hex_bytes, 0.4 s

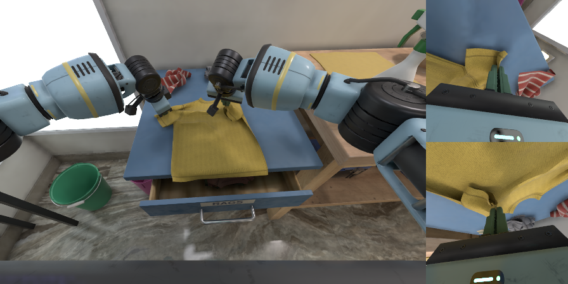R 49 387 488, 9 86 51, -96 -6 26, 2. L -185 418 476, -3 92 40, -56 -34 75, 3. Base. Head 0 52. Camera 568, 0 79 62, 100 0 0

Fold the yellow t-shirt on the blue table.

74585D71D79B7E680CFFF800800800800800800FFF800800800800800
